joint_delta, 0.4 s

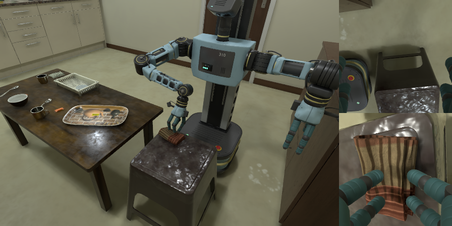R joints 76 32 -102 120 49 -83 -78, 410 -71 20, 35 -5 -94, -93 14 -35, 27, tips 19 -21 131, 19 21 131, -19 21 131, -19 -21 131. L joints 109 66 -91 77 -86 108 7, 490 446 277, 0 0 -100, 100 -9 0, 112, tips 19 66 131, 19 -66 131, -19 -66 131, -19 66 131. Torso joints 369. Camera 1128 350 705, -69 -44 -57, -54 84 1

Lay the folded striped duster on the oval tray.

R497495579481604433645500t500499500i500500500r500499500
